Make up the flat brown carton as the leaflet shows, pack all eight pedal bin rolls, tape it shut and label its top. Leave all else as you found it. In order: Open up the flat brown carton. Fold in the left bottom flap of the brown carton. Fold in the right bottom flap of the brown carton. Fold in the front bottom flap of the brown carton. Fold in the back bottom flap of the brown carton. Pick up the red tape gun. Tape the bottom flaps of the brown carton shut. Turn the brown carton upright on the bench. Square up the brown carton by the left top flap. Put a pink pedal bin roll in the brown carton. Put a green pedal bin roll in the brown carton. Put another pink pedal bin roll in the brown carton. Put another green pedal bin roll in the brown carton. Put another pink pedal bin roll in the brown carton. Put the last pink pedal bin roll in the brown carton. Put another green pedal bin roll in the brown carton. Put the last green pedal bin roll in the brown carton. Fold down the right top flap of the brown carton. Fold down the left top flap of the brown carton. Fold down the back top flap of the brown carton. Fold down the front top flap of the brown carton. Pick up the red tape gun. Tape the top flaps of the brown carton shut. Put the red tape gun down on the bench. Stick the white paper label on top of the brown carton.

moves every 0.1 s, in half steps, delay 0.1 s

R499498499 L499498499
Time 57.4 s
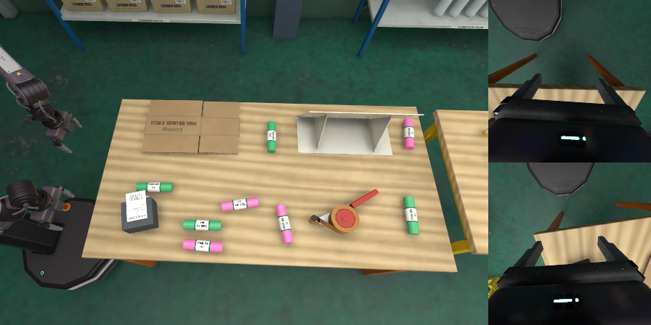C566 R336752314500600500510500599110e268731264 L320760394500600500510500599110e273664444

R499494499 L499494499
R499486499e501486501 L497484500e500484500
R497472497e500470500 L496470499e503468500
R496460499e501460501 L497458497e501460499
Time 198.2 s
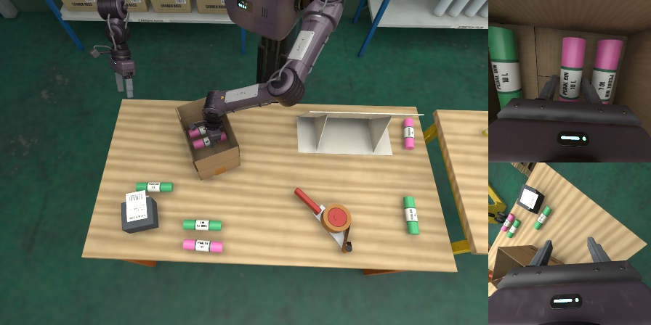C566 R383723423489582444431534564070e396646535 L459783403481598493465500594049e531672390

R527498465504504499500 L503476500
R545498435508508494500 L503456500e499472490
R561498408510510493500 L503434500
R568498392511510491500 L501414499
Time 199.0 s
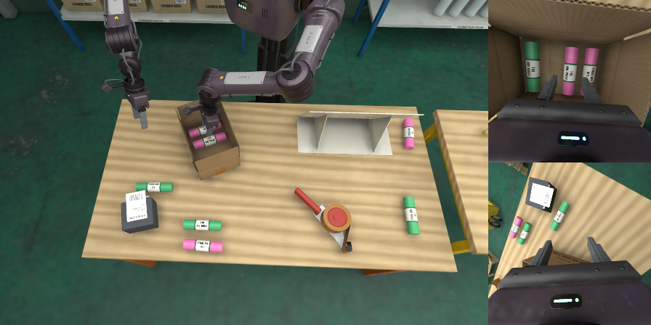C566 R404724388491590457443531576070e394643493 L458752403480598492465500594049e535657384

R573498392511514491500 L527388484499500513500
R572498397510512493500 L549402464497500520500
R563498411510510496500 L572422447497500523500
R548496435506506497500 L585438440496502524500
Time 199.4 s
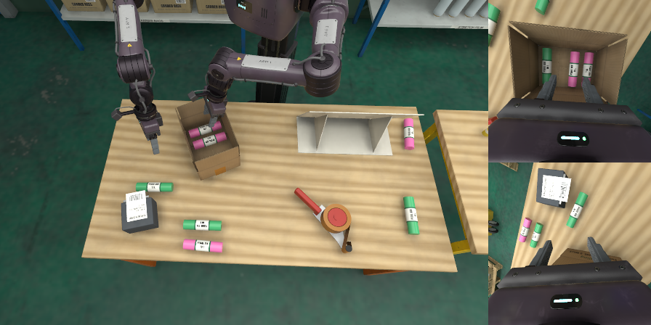C566 R419724364493594466453527584070e409643463 L466728397469595491465498594059e550644378

R525496469501504499500 L589444439494502523500
R504496496500502500500 L586444439496500521500e660492532
L582444440497500523500e653500550
L578450445496500521500e637508563
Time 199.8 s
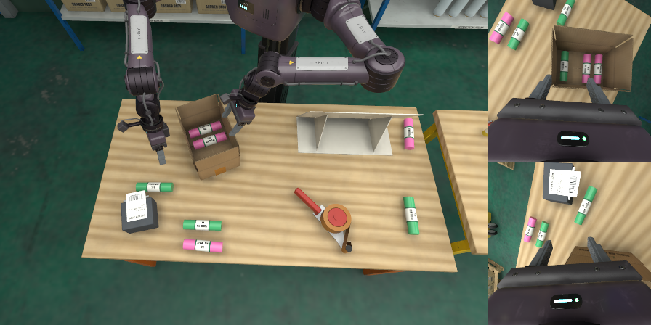C566 R424723357493595469456525586070e419644452 L486716382452587488467495594070e587641381

L569458450496500518500e606506563
L552468462497500514500e569510549
L524484482
L504498499
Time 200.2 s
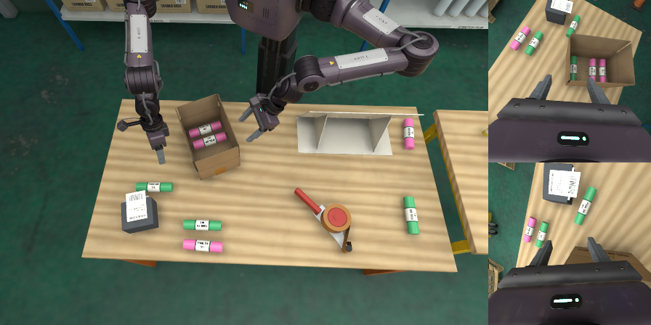C566 R424723357493595468456526586070e419644452 L499707372442580486468493594070e612643395

L497500503
hold
hold
hold
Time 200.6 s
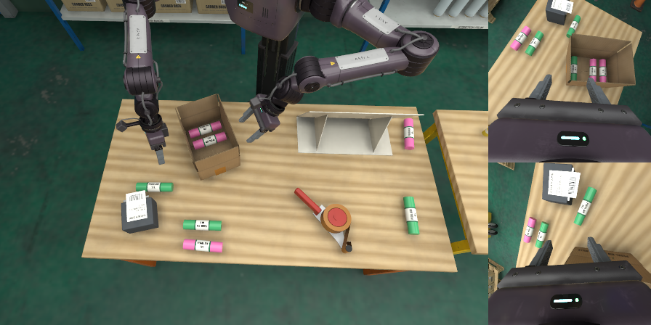C566 R423723357493595468456526586070e419644452 L499708372442580486468493594070e612643395

R500498506
R499498507 L499498504
hold
hold
